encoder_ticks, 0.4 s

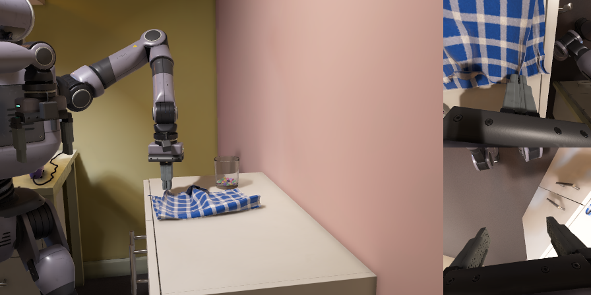R joints 108 7 -88 98 -72 91 -88, 340 23 1005, 0 0 -100, 0 100 0, 94. L joints -18 121 -12 128 -82 47 -11, 298 392 844, 0 -1 -100, -75 -67 1, 2. Torso joints 328. Camera 1301 -401 1207, -69 70 -20, 72 70 -1
3275,2123,1047,3168,1230,3087,1050,94,1839,3424,1916,3506,1114,2587,1917,2,328

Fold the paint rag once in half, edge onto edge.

3275,2123,1047,3168,1230,3087,1050,94,1845,3426,1913,3508,1118,2590,1916,1,328
